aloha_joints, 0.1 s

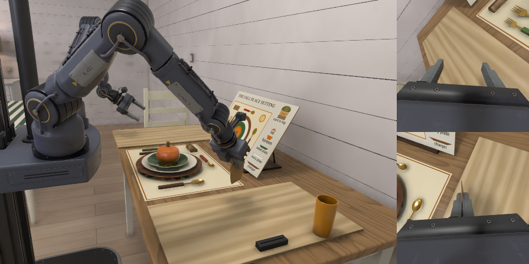R joints 37 41 17 93 11 17 110, 587 -333 139, 55 28 -79, 46 -89 0, 1. L joints 40 28 -22 123 104 51 -27, 405 436 152, 81 -12 -57, -49 -67 -56, 79. Torso joints 537. Base. Camera 155 -1030 478, 37 89 -28, 93 -37 4
[0.700, 0.490, -0.382, 2.142, 1.812, 0.882, -0.472, 0.72, 0.644, 0.721, 0.293, 1.623, 0.197, 0.295, 1.916, 0.01, 0.537, 0.000, 0.000, 0.000]

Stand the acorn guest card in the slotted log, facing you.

[0.701, 0.490, -0.382, 2.142, 1.812, 0.882, -0.472, 0.72, 0.546, 0.737, 0.282, 1.647, 0.185, 0.293, 1.911, 0.00, 0.537, 0.000, 0.000, 0.000]
